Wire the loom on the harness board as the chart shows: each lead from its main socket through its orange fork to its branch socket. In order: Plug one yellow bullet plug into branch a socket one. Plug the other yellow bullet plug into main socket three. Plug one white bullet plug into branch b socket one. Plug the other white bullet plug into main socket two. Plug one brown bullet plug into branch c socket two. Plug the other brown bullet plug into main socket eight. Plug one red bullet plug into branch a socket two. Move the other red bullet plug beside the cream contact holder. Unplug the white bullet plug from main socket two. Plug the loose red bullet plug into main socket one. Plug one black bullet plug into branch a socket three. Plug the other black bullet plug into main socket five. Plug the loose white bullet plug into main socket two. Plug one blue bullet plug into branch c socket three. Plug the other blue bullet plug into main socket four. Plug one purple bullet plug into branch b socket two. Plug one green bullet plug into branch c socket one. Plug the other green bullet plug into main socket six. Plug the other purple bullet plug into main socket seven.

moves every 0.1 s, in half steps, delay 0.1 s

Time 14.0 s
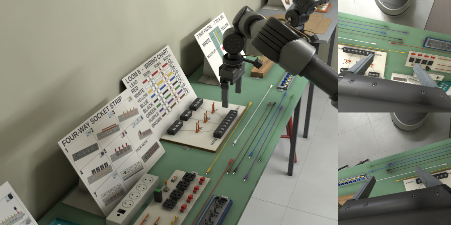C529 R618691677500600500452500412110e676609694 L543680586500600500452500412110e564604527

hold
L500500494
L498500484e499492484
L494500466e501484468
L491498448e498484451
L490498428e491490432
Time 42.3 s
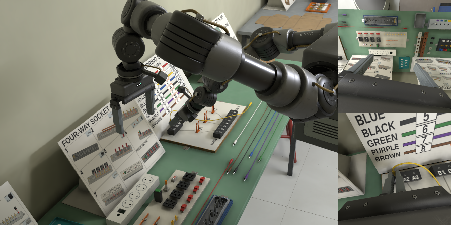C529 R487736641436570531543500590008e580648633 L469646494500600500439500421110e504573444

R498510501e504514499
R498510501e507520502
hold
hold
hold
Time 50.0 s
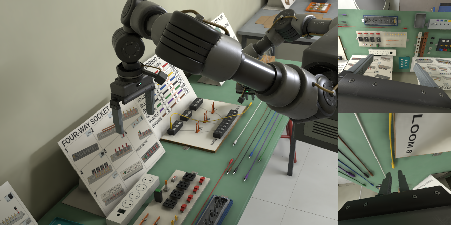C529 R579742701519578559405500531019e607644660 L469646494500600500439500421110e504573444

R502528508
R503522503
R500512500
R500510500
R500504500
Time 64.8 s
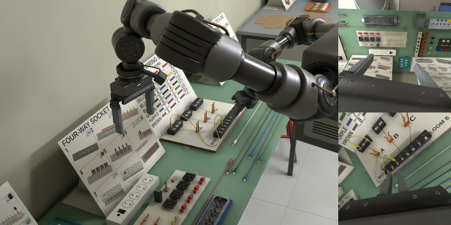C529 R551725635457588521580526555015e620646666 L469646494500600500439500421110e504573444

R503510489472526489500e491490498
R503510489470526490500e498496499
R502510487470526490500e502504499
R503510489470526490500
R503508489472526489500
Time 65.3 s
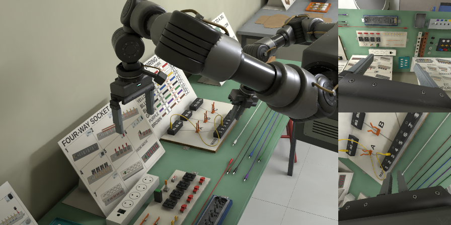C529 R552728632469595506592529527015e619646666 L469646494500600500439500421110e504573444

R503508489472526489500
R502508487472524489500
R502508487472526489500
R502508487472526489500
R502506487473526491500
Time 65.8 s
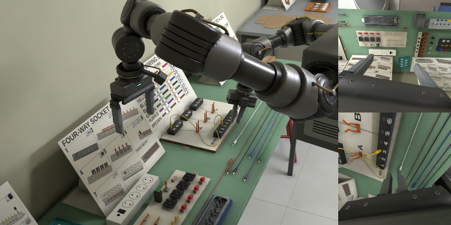C529 R552730629477597488597523498015e620648666 L469646494500600500439500421110e504573444

R502506487473526491500
R501506487470526490500
R501506487470524490500
R499506488474522491500
R499506490477522492500
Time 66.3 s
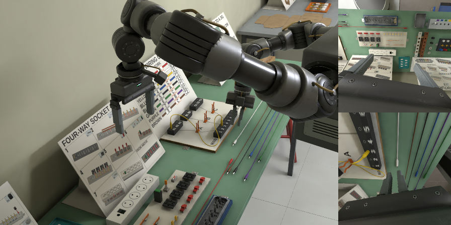C529 R553731626481593468595510472015e622653665 L469646494500600500439500421110e504573444

R499502490482518495500
R502502493484514496500
R501502496489510497500
R499502498493506498500
hold
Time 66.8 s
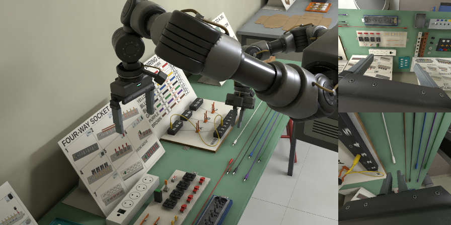C529 R553732624480589458591501458015e624655665 L469646494500600500439500421110e504573444

hold
hold
hold
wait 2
R500504500496500501500
R500508500492502502500
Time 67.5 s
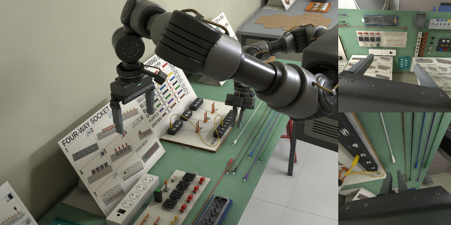C529 R553733624480588457591500458015e624656665 L469646494500600500439500421110e504573444

R502514499485502506500
R502520499480502510500
R501528498476500511500
R499532496474500512500
R498536494478502510500
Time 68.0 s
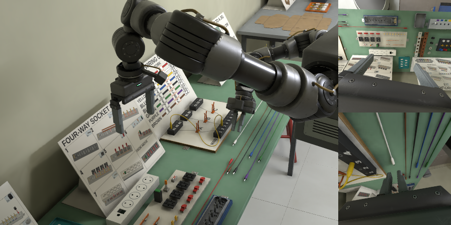C529 R553738623473577442590499457015e629662664 L469646494500600500439500421110e504573444

R498536492484502509500
R495534491490502507500
R496530493
R499526496
R499518498500500500500
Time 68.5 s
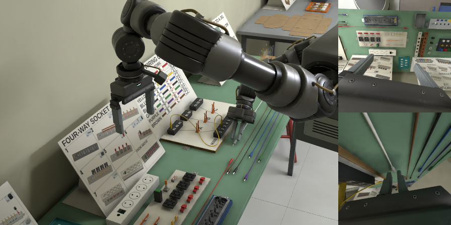C529 R552747621469571436590500456015e629668661 L469646494500600500439500421110e504573444

R499512498
R499506498
R500504500
hold
hold
R500500500500500500485
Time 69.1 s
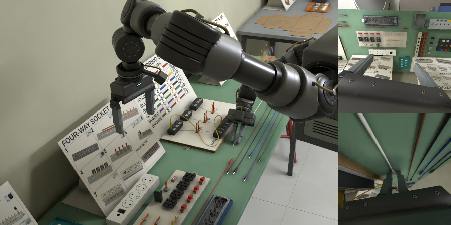C529 R552748621469571436590500456015e628669660 L469646494500600500439500421110e504573444

hold
hold
hold
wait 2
R500494500
R500486500
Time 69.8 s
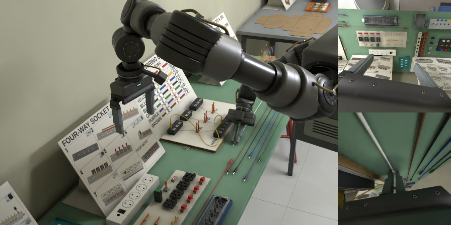C529 R552748621469571436590500456008e629669660 L469646494500600500439500421110e504573444

R496474495
R494464485
R488450472
R480440460
R472438446
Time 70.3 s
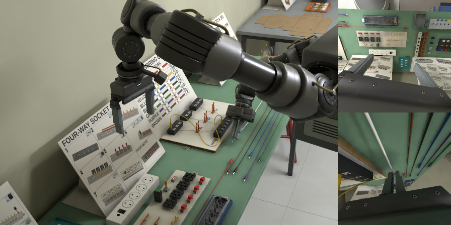C529 R550739617469571436590500456008e629666662 L469646494500600500439500421110e504573444

R467440437500498500500e471484500
R464448442504496501500
R463454452509494504500
R464462475514490504500
R467468495519486507500
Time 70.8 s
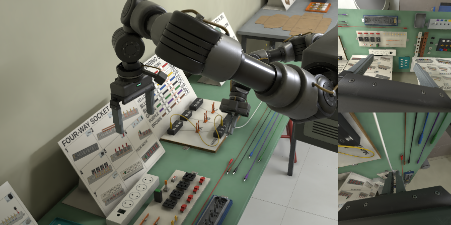C529 R541726604470573439591503459008e620662661 L469646494500600500439500421110e504573444

R467470522523482508500
R469470538527478509500
R472468548530476510500
R473470549532478510500
R473472549530478510500
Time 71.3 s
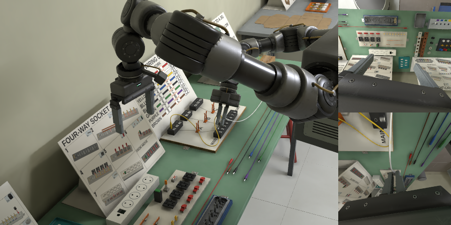C529 R533718611474583451596518478008e609649660 L469646494500600500439500421110e504573444

R473472549530478510500
R473474551532478512500
R473476549532478512500
R473478549530478510500
R474478547530478510500
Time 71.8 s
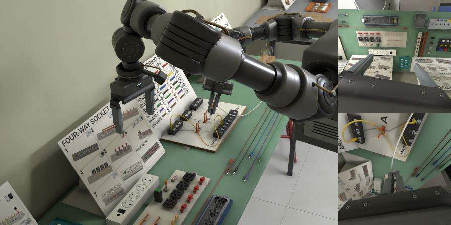C529 R526711624473592470595530504008e603637659 L469646494500600500439500421110e504573444

R474480547530478510500
R474480547532478512500
R474482547532478512500
R474484547530478510500
R472488548530478510500e492470494
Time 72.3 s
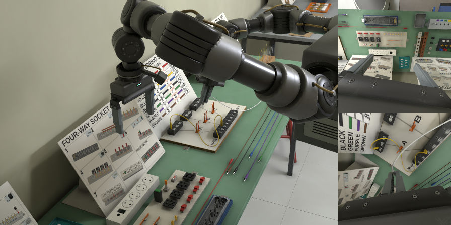C529 R519706636468594490589533532008e599629657 L469646494500600500439500421110e504573444

R474494547530478510500
R475498545531478512500
R475504545531478512500
R476504546532478512500
R476506546530478510500
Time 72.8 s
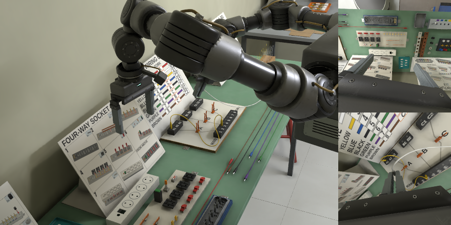C529 R512706648460591508577529557008e598626657 L469646494500600500439500421110e504573444

R477510544530478510500
R477514544531478512500
R478518546531476512500
R478524546531476512500
R477534544531478512500
